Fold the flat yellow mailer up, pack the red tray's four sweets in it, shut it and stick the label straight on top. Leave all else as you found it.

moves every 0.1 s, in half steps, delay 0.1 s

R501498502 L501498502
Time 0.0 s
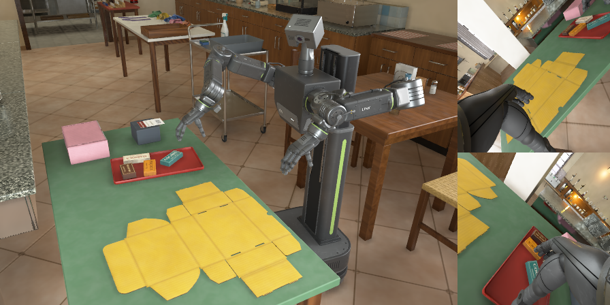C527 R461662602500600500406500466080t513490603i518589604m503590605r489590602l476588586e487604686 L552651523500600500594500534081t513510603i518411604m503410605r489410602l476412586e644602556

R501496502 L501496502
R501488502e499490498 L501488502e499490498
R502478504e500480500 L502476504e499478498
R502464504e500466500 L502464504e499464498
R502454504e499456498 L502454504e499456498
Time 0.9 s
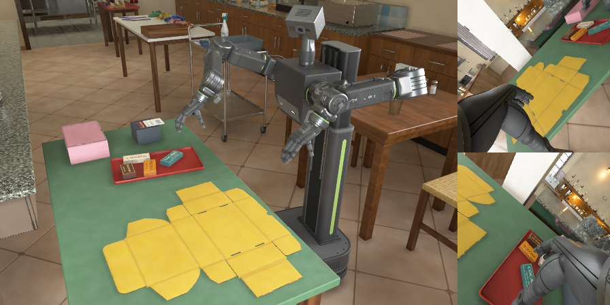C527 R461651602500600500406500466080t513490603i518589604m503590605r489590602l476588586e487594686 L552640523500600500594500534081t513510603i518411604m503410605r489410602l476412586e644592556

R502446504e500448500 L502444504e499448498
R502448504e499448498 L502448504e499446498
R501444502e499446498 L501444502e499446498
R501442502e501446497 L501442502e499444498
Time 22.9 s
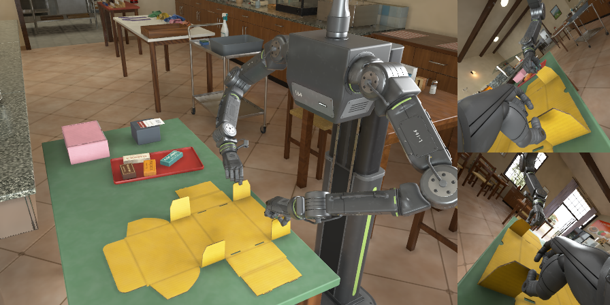C527 R507680539509593465523464410008t515527586i514559592m505537562r492534555l482533550e508618641 L532679493475593526564536432009t515474587i514441591m505463562r492466556l482467550e621621443

R534536445474502494500t499496503 L472536558519498519500t499503502
R527540458479500495500t499495503 L481542544515500515500t499504502
R518540474486500499500t499495503 L488540529507500510500t499504502
R509536488 L494536515t499504502
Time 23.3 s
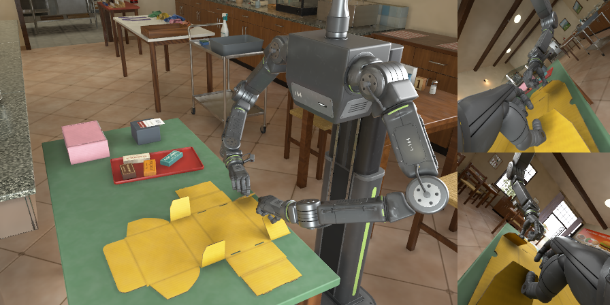C527 R513685528513586451521449416012t515523589i514559592m505537562r492534555l482533550e516630634 L526685504465586537560551438012t515477589i514441591m505463562r492466556l482467550e620632454

R503530496t499497502 L498530505
R501524502500500500500 L502524499t499503501
R499516503t499498501 L504516498500500500500
R501504502 L504502498
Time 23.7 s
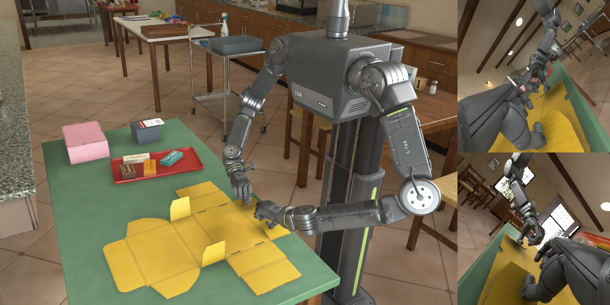C527 R514691526513584448521446418015t514520591i514559592m505537562r492534555l482533550e521635631 L525690506463585538559553439015t514480591i514441591m505463562r492466556l482467550e619636459

R498480505504500503500 L504480495498500496500e499482473
R494458515508500502500 L508458489494500494500e501464452
R486442528513500502500 L515444474491500491500e505446434
R479440541515500503500t500499500 L522440461488500491500
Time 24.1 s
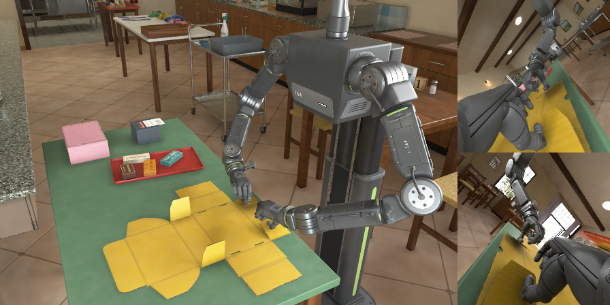C527 R513688527512586450521449417016t514519592i514559592m505537562r492534555l482533550e519633632 L526688505465586537560551438016t514481591i514441591m505463562r492466556l482467550e619634456

R474448553515500503500t500500499 L529448448488500491500t501499499
R471460559515500503500t500501499 L533460443489500488500
R470472557518500504500 L533470443488500486500
R465478553521500505500 L526478443485500485500t500499500
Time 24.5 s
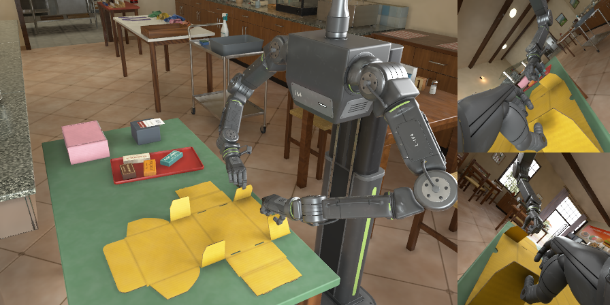C527 R509680536510590458522457412016t514519591i514559592m505537562r492534555l482533550e511621640 L530679496470590530563543435016t514481591i514441591m505463562r492466556l482467550e621623445

R443488547521500505500e469452514 L508488427485500485500
R416498543521500505500 L491498407485500485500
R398508542519500506500 L479506391486500487500
R392514545516500505500 L479514386486500487500
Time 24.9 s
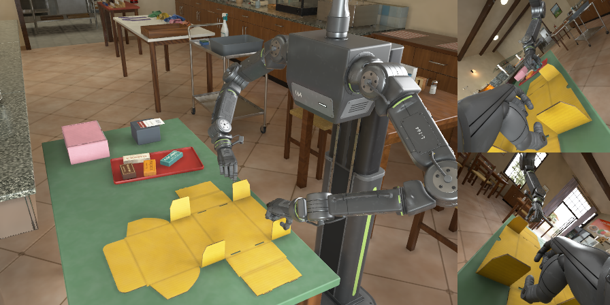C527 R499677544508595470523469408016t514519591i514559592m505537562r492534555l482533550e506613643 L533677484478595522566531432015t514480591i514441591m505463562r492466556l482467550e622615439

R395522550516500505500 L486522385487500489500
R401530556515500503500 L494530387488500491500
R404538559514500504500 L499538389489500492500
R409546558514500504500 L503544392491500491500
